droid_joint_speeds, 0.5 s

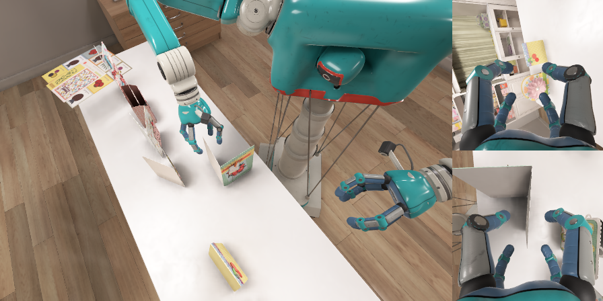R joints 43 109 -47 133 -80 49 -48, 367 -362 147, 34 27 -90, 3 -96 -28, 70, tips 0 -42 123, 41 0 123, 0 41 123, -41 0 123. L joints 122 42 -125 101 -106 -13 -90, 520 -21 236, 32 -81 -49, -78 6 -62, 60, tips 0 37 123, 37 0 123, 0 -37 123, -36 0 123. Torso joints 492. Camera 678 -204 683, -47 -15 -87, -20 98 -6

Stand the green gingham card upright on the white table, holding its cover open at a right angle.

[0.19, 0.25, 0.18, -0.07, 0.52, 0.23, -0.24, 0.44, 0.000, 0.000, 0.000, 0.000, 0.000, 0.000, 0.000, 0.000, 0.000, 0.000, 0.000, 0.000, 0.00, 0.00, 0.00, 0.00, 0.00, 0.00, 0.00, 0.52, 0.000, 0.000, 0.000, 0.000, 0.000, 0.000, 0.000, 0.000, 0.000, 0.000, 0.000, 0.000, 0.000]
